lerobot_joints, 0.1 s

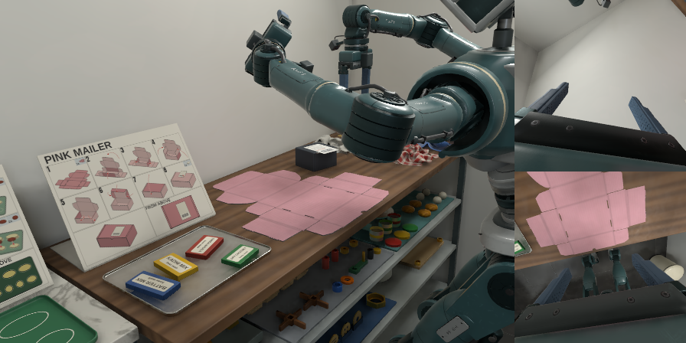R joints 115 23 -89 96 -66 99 -106, 413 -54 1120, 0 0 -100, 0 -100 0, 110. L joints 38 96 -23 116 16 25 -35, 456 283 1294, 63 -74 22, 56 24 -79, 110. Torso joints 377. Base. Camera -240 1124 1340, 63 -71 -32, -76 -65 -4
{"right_j1.pos": 114.7, "right_j2.pos": 23.4, "right_j3.pos": -88.5, "right_j4.pos": 95.6, "right_j5.pos": -66.2, "right_j6.pos": 98.7, "right_j7.pos": -105.6, "right_grip.pos": 100, "left_j1.pos": 38.2, "left_j2.pos": 96.4, "left_j3.pos": -22.8, "left_j4.pos": 116.1, "left_j5.pos": 16.5, "left_j6.pos": 24.9, "left_j7.pos": -35.1, "left_grip.pos": 100, "t1.pos": 376.9, "forward.pos": 0.0, "left.pos": 0.0, "turn_left.pos": 0.0}

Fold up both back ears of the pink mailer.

{"right_j1.pos": 114.5, "right_j2.pos": 23.4, "right_j3.pos": -88.6, "right_j4.pos": 95.7, "right_j5.pos": -66.3, "right_j6.pos": 98.5, "right_j7.pos": -105.6, "right_grip.pos": 100, "left_j1.pos": 42.3, "left_j2.pos": 89.1, "left_j3.pos": -30.2, "left_j4.pos": 117.8, "left_j5.pos": 27.7, "left_j6.pos": 11.2, "left_j7.pos": -17.0, "left_grip.pos": 100, "t1.pos": 378.9, "forward.pos": 0.0, "left.pos": 0.0, "turn_left.pos": 0.0}
